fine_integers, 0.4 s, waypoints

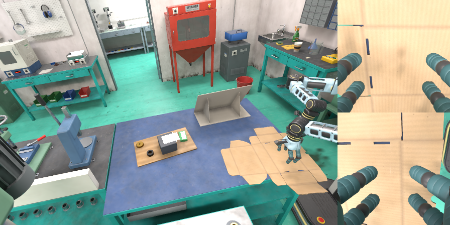R 412 -87 94, 25 0 -97, -97 0 -25, 34, tips 19 -25 131, 19 25 131, -19 25 131, -19 -25 131. L 527 59 93, -1 -2 -100, 4 -100 2, 69, tips 19 43 131, 19 -43 131, -19 -43 131, -19 43 131. Base. Camera 1070 717 936, 9 -81 -58, -99 -2 -13
41212,-8720,9397,-20883,20853,-2643,3403,1851,-2522,13101,1857,2501,13087,-1857,2544,13065,-1857,-2531,13071,52665,5913,9321,31225,694,-180,6943,1890,4286,13130,1857,-4278,13102,-1857,-4329,13087,-1857,4289,13121,0,0,0

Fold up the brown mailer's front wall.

41206,-8699,9406,-20888,20847,-2635,3409,1852,-2581,13055,1857,2533,13094,-1857,2577,13072,-1857,-2499,13067,53135,3833,8827,31398,770,-55,6893,1887,4284,13141,1857,-4242,13129,-1857,-4301,13091,-1857,4310,13123,3,5,-1
